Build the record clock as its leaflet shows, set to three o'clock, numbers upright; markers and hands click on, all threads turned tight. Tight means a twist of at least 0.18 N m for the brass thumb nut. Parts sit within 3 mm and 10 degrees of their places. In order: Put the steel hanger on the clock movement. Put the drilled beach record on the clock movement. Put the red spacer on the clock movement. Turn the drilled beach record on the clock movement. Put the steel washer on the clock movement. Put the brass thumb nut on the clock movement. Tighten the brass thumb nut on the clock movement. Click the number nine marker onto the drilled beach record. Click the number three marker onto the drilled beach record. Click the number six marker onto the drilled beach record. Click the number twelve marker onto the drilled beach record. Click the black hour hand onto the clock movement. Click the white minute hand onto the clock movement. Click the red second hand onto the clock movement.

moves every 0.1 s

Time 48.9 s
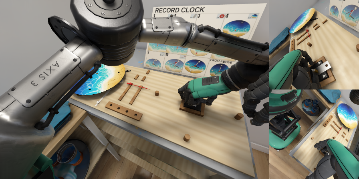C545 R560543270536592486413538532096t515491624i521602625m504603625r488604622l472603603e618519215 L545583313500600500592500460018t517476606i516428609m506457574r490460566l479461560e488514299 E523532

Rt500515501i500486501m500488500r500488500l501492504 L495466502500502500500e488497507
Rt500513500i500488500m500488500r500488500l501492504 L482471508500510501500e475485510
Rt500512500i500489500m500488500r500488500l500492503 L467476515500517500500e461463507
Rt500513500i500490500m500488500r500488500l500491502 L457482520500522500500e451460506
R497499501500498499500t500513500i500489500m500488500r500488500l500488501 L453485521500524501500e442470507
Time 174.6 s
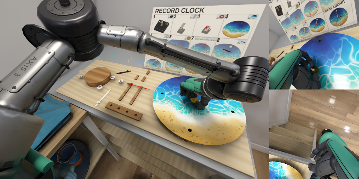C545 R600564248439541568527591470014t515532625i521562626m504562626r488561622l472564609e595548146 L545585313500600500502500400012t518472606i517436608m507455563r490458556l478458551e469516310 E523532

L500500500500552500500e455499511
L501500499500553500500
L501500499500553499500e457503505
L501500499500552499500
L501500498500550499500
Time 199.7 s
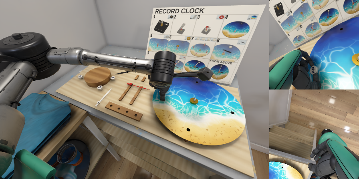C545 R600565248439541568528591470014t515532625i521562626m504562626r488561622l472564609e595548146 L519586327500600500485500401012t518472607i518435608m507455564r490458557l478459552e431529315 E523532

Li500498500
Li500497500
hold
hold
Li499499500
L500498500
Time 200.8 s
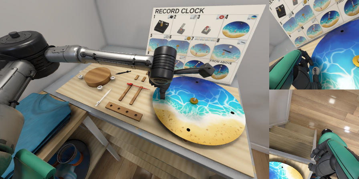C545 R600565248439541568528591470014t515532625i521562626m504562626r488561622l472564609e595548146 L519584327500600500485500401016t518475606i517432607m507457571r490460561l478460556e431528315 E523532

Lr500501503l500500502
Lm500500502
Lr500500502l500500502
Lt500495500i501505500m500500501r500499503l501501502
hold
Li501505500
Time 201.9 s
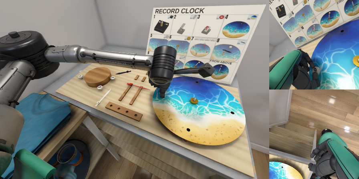C545 R600565248439541568528591470014t515532625i521562626m504562626r488561622l472564609e595548146 L519584327500600500485500401004t518468606i518441608m506457574r491460566l479461560e431528315 E523532

Lt500499499i500503499m500500499r500500499l500500499
Lt500499500i500501500m500500501r499500500l500501500
Li500501500m500500501l501500500
Lt500499501i500499501l500500501
Lt500499500i500499500
hold
L501500500
L501502500500501500500
L501502500500504500500
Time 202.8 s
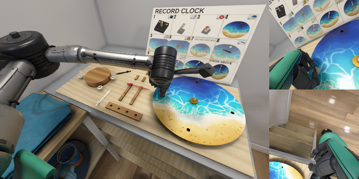C545 R600565248439541568528591470014t515532625i521562626m504562626r488561622l472564609e595548146 L519584327500600500485500401002t518465606i518441608m506457574r490460566l478461560e431528315 E523532

L500501500500508500500
L500500500500511499500
L500500500500511499500
L500499500500508500500
L500497500500504500500
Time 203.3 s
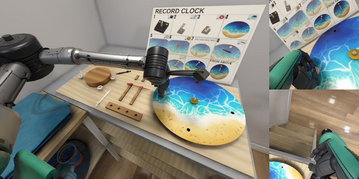C545 R600565248439541568528591470014t515532625i521562626m504562626r488561622l472564609e595548146 L519584327500600500468500405001t518465606i518441607m506457574r490460566l478461560e427529314 E523532

L500496500500502500500
hold
hold
hold
L500503500t500499500i500501500
L500506500t500496498i500503498m500500498r500500498l501500498
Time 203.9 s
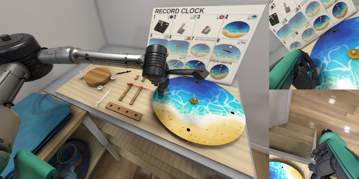C545 R600565248439541568528591470014t515532625i521562626m504562626r488561622l472564609e595548146 L519584327500600500467500406001t518465606i518441608m506457574r490460566l478461560e426529313 E523532

L500507500t500499500i500501500m500500499r501500500l501500500
L500507500t500497499i500503499m500500498r500500498l500500499e501499500
L500508499t501496498i501505498m500500497r500500497l500500497
L500511499t501495498m500500497l501500497
L499512499m500500497r500500497l501499497
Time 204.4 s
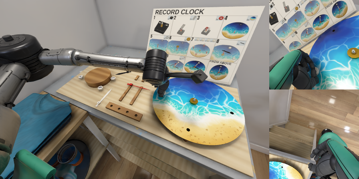C545 R600565248439541568528591470014t515532625i521562626m504562626r488561622l472564609e595548147 L520586328501600501467501406000t518460602i519446604m506457570r490460563l479461557e426529314 E523532

L499513499i500502501m500500497r500500497l501499498
Lt500500502i500501502m500500497l500500498
Lm500500497r500499497l500500498
L499512499t500501503i499500503m500500497l500500498
Lm500500497r500499497l500499498
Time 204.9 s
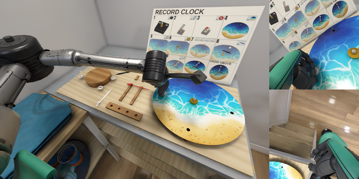C545 R600565248439541568528591470014t515532625i521562626m504562626r488561622l472564609e595548147 L520586328501600501467501406000t518459602i520446603m506457566r490459559l479460553e426530314 E523532

L499510499t500502503i499499503
L499502499t500505504i499495504m500500501r500500501l500500501
L499491499t500512504i498488504m500502504r500500504l501502503
L498478499500502501500t499516504i497484504m500500507r500501504l500501505
L496469501500506500500t499510500i498488501m500500506r500501507
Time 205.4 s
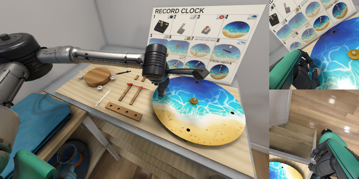C545 R600565248439541568527591470014t515532625i521562626m504562626r488561622l472564609e595548146 L519582327500600500466500406008t517470606i518435607m506458568r490459561l479461555e425528313 E523532

L487473507500519500500t499507501m500499506l500501503
L478482512500534500500t500503500m500499504r500499503l501500502e455499481
L474491515500540500500r500499501l501500502e451503477
L474497516500541499500t500501500
L474498516500541499500l500500501
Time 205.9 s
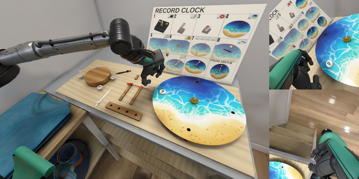C545 R600564248439541568528591470014t515532625i521562626m504562626r488561622l472564609e595548146 L509573333499600500420499440018t517476606i517429607m506456574r490459566l479461559e406528304 E523532

L475500515500540499500
L475500515500540499500
L474501516500542500500
L473501517500544500500
L472501517499546500500e518503513
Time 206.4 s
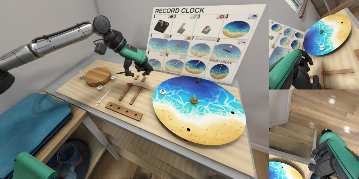C545 R600564248439541568528591470014t515532625i521562626m504562626r488561622l472564609e595548146 L496573340500600501400499507019t517477606i517429607m506456574r490459566l479461560e402532302 E523532

L470501517499549500500e525501517
L470500518500550500500e532500519
L470500518500550501500e536499519
L470500517500550502500e538497517
L471502516500549502500e537494514
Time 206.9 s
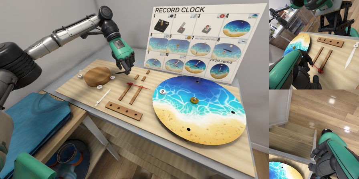C545 R600564248439541568528591470014t515532625i521562626m504562626r488561622l472564609e595548146 L479572350501600500445501583019t517477606i517429607m506456574r490459566l479461560e418532311 E523532

L476503514500542502500e531479509
L480506511501534502500e524468504
L481506510501529502500e521469501
L482509510501525502500e518479501
L485514509501522502500e512493501
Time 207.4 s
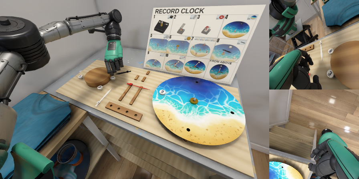C545 R600565248439541568528591470014t515532625i521562626m504562626r488561622l472564609e595548146 L467576358501600500514500599019t517477606i517429607m506456574r490459566l479461560e431520314 E523532

L489517507500517501500e508502502
L492515504500512501500
L496509501500507501500
L499502500
hold
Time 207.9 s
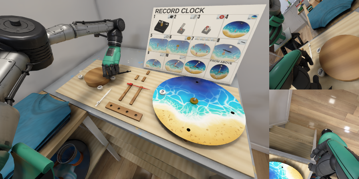C545 R600565248439541568528591470014t515532625i521562626m504562626r488561622l472564609e595548146 L463583360500600499534500594019t517477606i517429607m506456574r490459566l479461560e433521314 E523532

hold
L497507501
L495513503
L496514503
L498512501501500500500
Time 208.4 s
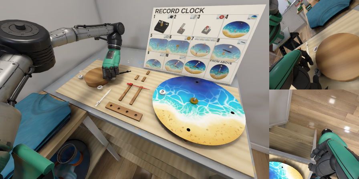C545 R600565248439541568528591470014t515532625i521562626m504562626r488561622l472564609e595548146 L462587360500600499533501594019t517477606i517429607m506456574r490459566l479461560e433524314 E523532

L499511500
L499509500
L500505500
hold
L500500500
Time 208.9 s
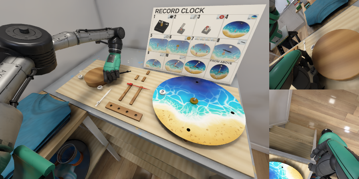C545 R600565248439541568528591470014t515532625i521562626m504562626r488561622l472564609e595548146 L462591361500600500533500594019t517477606i517429607m506456574r490459566l479461560e433525315 E523532

hold
Lt500497500i500503500
Lt501495500i501505500
hold
Li500505500
Li500505500
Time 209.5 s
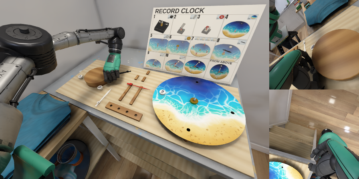C545 R600565248439541568528591470014t515532625i521562626m504562626r488561622l472564609e595548146 L462591361500600500533500594011t518472607i517435608m506456574r490459566l479461560e433525315 E523532

Lt500501500i499500500
Lt499500499i500501499m500500499r500500499l500500499
Lt500498498i501502498m500500497r500500497l501500497
Lt500498499
Lt500497499i500504499m500500497r500500497l501500497
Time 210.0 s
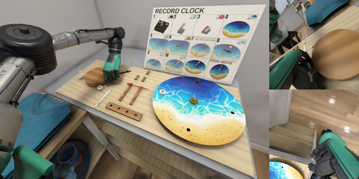C545 R600565248439541568528591470014t515532625i521562626m504562626r488561622l472564609e595548146 L462591361500600500533500594011t518472606i518436607m506456572r490459563l479461557e433525315 E523532

Lm500500497r500500497l500500497
Lm500500497
Lm500500497r500500497l500499498
L500498500i501505499m500500497
L500489500
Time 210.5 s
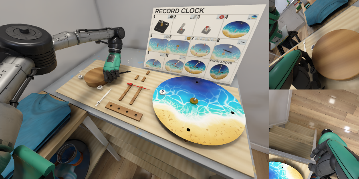C545 R600565248439541568528591470014t515532625i521562626m504562626r488561622l472564609e595548146 L462590361500600500533500594010t518471606i518436608m506456567r491460559l479460554e433525315 E523532

L500479500m500500497r499499498l500499499
L500472499500499500500e499486498
L503469497500496500500i500504498m500499499l500499499e502479497
L515471491500484500500t500500499i500503498m500500501r500499500e502482498
L528477485499471500500m500500502r500500501l500500501e496490496
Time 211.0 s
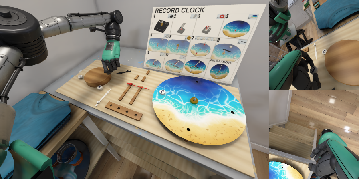C545 R600564248439541568528591470014t515532625i521562626m504562626r488561622l472564609e595548146 L466575358500600501517499599010t518472606i518436608m506456565r490458558l478459552e433517313 E523532

L537488479499460500500m500500502r500500502l500501502e487496496
L542498476500453499500m500500502e474501494
L545499475500450499500t500498499e467506492
L546499474499450498500
L546499474499450498500i501504499m500500499r500500499l501500499
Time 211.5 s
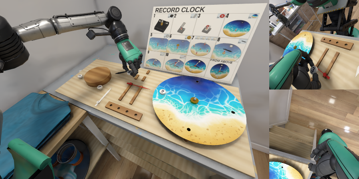C545 R600564247439541568528591470014t515532625i521562626m504562626r488561622l472564609e595548146 L490573345499600500435499576010t518471606i518436607m506456568r490459560l478460554e420517309 E523532

L546498474500449498500t500498499m500500498r500499498l501499499
L545499474500450498500e479488486
L543499475500453498500m500500498l500499499e489478487
L539499478501458498500r500500499
L534500480501463498500
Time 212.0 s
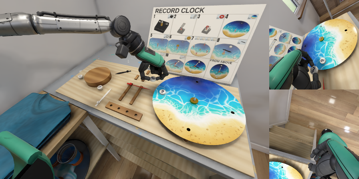C545 R600564248439541568528591470014t515532625i521562626m504562626r488561622l472564609e595548146 L512573332499600500400499500010t518471606i518436608m507456565r490458558l478459553e413508304 E523532

L532499482501466498500
L529499483500470499500e537448485
L527499484500473499500e550443477
L525500486501474499500e557446469
L523501486501474500500e557458469
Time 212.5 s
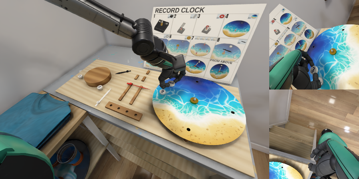C545 R600564248439541568528591470014t515532625i521562626m504562626r488561622l472564609e595548146 L527573324500600500415500448010t518471606i518436608m507456565r490458558l478459552e435482293 E523532

L524500485500472500500e550475476
L526500485500471499500e541491488
L528500485500470499500e535503500
L534500482500464500500e541513508
L542500477500456500500e554524513
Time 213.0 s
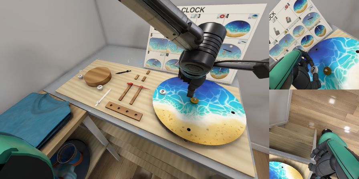C545 R600564248439541568528591470014t515532625i521562626m504562626r488561622l472564609e595548146 L543573315500600500460500408010t518471606i518436608m507456565r490458558l478459552e458478289 E523532

L546500474500452499500e564537513
L547500473500451499500e568548508
L542505474499454500500e566557502
L537509477499459500500e558559494
L528513483499468500500e546552489
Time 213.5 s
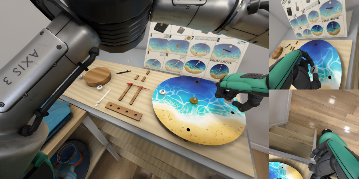C545 R600565248439541568528591470014t515532625i521562626m504562626r488561622l472564609e595548146 L566575302500600500541500409010t518471606i518436608m507456565r490458558l478459552e492504291 E523532

L519517488499478500500e533543488
L512518492500486500500e520533491
L508517495500491499500e511533498
L504512498500495499500e507527501
L501506499500498500500
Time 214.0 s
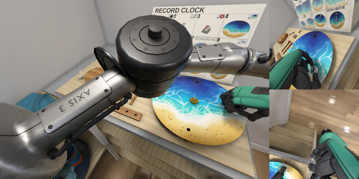C545 R600564248439541568528591470014t515532625i521562626m504562626r488561622l472564609e595548146 L571583299500600500560500420010t518471606i518436608m507456565r490458558l478459552e503523287 E523532

hold
hold
L500502501t499500500i500503499m500500501
L501504502m500500502r500500501l501501501
L501506501r500500502l501501502e500508501
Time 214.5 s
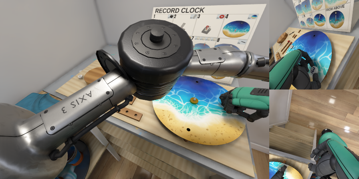C545 R600564248439541568528591470014t515532625i521562626m504562626r488561622l472564609e595548146 L571585299500600500559500420010t517472607i518436608m506456566r490458558l479459553e503524287 E523532

L500506500t500499499m500500502e500509502
L499504500
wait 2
Li500501500
Lt499500500i500501500
Lt500501500i500499500
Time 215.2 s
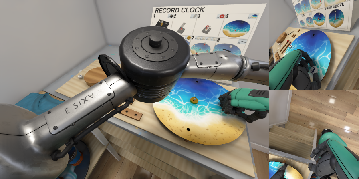C545 R600564248439541568528591470014t515532625i521562626m504562626r488561622l472564609e595548146 L571586299500600500559500420011t518472607i518436608m506456567r490458560l479460554e503527288 E523532

Lt500502500i500498500
Lt500503501i500497500
Lt500503500
Lt500501500
Li500498500
Li499499500
Li499499500
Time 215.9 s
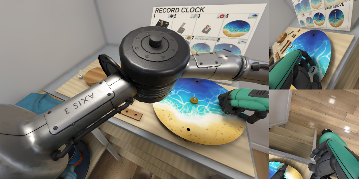C545 R600564248439541568528591470014t515532625i521562626m504562626r488561622l472564609e595548146 L571586299500600500559500420016t518475607i517432608m506456567r490458560l479460554e503527288 E523532

L500497500
L500492500
L500491500m500500502r500500502l500500502
L500495500m500500504r500502503l500501503e499502501
Lm500500505r500502503l500501504
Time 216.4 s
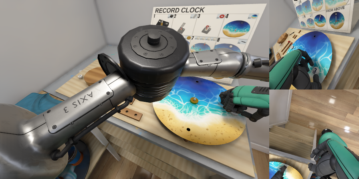C545 R600564248439541568528591470014t515532625i521562626m504562626r488561622l472564609e595548146 L571583299500600500559500420016t518475607i517432608m506456570r490459562l479460557e503526288 E523532

Lm500500504r500501503
hold
Lt500494500i501505500m500500502r500500502l500500501
Lr500500502
Li501505500
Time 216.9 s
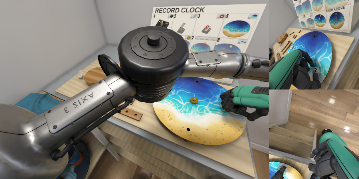C545 R600564248439541568528591470014t515532625i521562626m504562626r488561622l472564609e595548146 L571583299500600500559500420009t518470607i518436608m506456574r490460566l478461559e503526288 E523532

Li501505500
Li500504500
Lt500498500
Lt500497500
Lt500500499i500502499m500500499
Lt500498498i501504498m500500497r500500497l501500498
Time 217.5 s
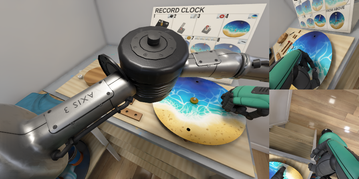C545 R600564248439541568528591470014t515532625i521562626m504562626r488561622l472564609e595548146 L571583299500600500559500420003t518467607i518441608m507456574r490460566l478461559e503526288 E523532

Lt500501500i500501500m499500500r499500500l501500500
Lt500498499i500501499m499500500r500500499
Lt500499501i500498501m500500502r500500501
Li500498501l500500501
Lr500500501
L499500500500501500500
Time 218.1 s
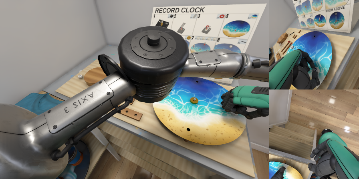C545 R600564248439541568528591470014t515532625i521562626m504562626r488561622l472564609e595548146 L571583299500600500559500419002t518465607i519441608m506456574r490460566l479461560e503526288 E523532

L499502501
L499502501500504500500e497507505
L499501500500508500500e494507508
L500501500500511500500
L500501500500512500500
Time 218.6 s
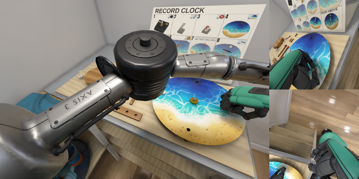C545 R600564248439541568528591470014t515532625i521562626m504562626r488561622l472564609e595548146 L571584300500600500548500412001t518465606i519441608m506456574r490460566l479461560e501528291 E523532

L500500500500509500500i499500500
L500498500500505500500
L500497500
L500497500500501500500
hold
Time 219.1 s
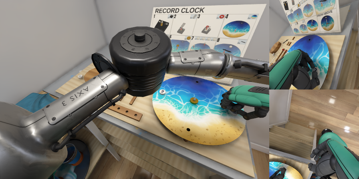C545 R600564248439541568528591470014t515532625i521562626m504562626r488561622l472564609e595548146 L571583300500600500542500409002t518465607i518441608m506456574r490460566l479461560e499527293 E523532

hold
hold
L500503500t500499499i500501500
L500506500t500496498i501503499m500500498r500500498l500500498
L500507500t500499499i500501499m500500499r500500499l500500499
L500507500t500498499i500502499m500500499r500500499
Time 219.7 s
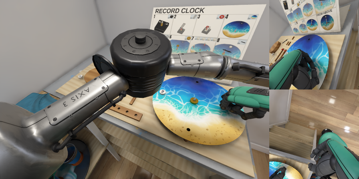C545 R600564248439541568528591470014t515532625i521562626m504562626r488561622l472564609e595548146 L571585300500600501542501409000t518463605i519443606m506456573r490460565l479461559e499528293 E523532

L500509500t500496499i500504499m500500497r500500497l500500498
L500511500t501494498i501506499l501500497
L500512499i501506499m500500497r500500497e500511501
L501513498i501504500m500500497r500500497l501499498e500514501
Lt500499501i500502501m500500497l501499498e501511500
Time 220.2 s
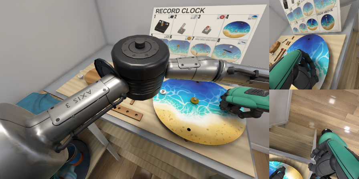C545 R600564248439541568528591470014t515532625i521562626m504562626r488561622l472564609e596548147 L571586301501600501542501409000t518458601i520445603m506456569r490460561l479460555e500530293 E523532

L501512497t500500502i500502502m500500497r500500497l500500498
Li499501502m500500497l500500498
Lm500500497r500499497l500500498
L501510497t500501503r500499498
L501501497t500505504i499498503m500500501r500500501l500500501
